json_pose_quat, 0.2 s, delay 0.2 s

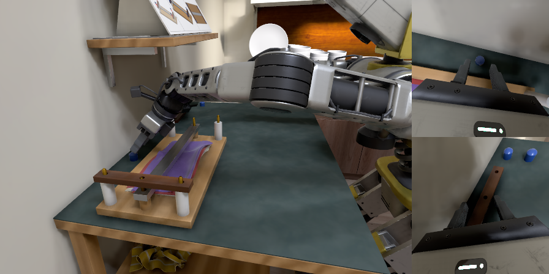R 693 -226 30, 44 -62 -64, -81 -58 0, 60. L 674 158 51, 63 0 -78, 0 -100 0, 44. Base. Camera 335 738 342, 23 -89 -39, -97 -23 -3
{"right": {"position": [0.693, -0.226, 0.030], "rotation": [0.194, 0.806, -0.415, 0.375], "gripper": 0.060}, "left": {"position": [0.674, 0.158, 0.051], "rotation": [0.002, -0.942, -0.002, -0.335], "gripper": 0.044}, "base": [0.000, 0.000, 0.000]}

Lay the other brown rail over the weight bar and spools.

{"right": {"position": [0.692, -0.226, 0.019]}}
